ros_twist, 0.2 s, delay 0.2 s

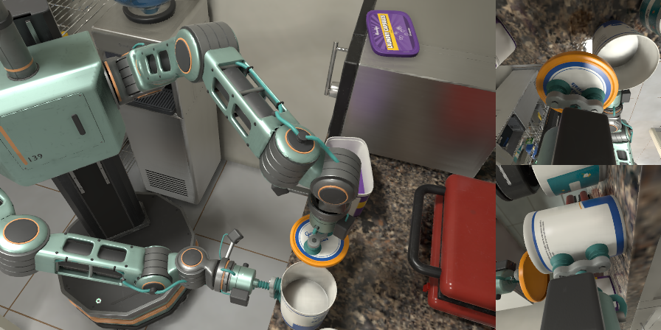R 668 304 63, 65 76 0, 0 -1 -100, 0. L 647 386 179, 0 0 -100, 45 -90 0, 0. Camera 924 106 863, -56 27 -78, 44 90 0

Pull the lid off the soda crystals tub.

right_twist: {linear: {x: 0.000, y: -0.002, z: 0.005}, angular: {x: 0.00, y: 0.00, z: 0.00}}
right_gripper: {position: 0.000}
left_twist: {linear: {x: -0.092, y: 0.082, z: 0.002}, angular: {x: 0.00, y: -0.03, z: -0.74}}
left_gripper: {position: 0.000}
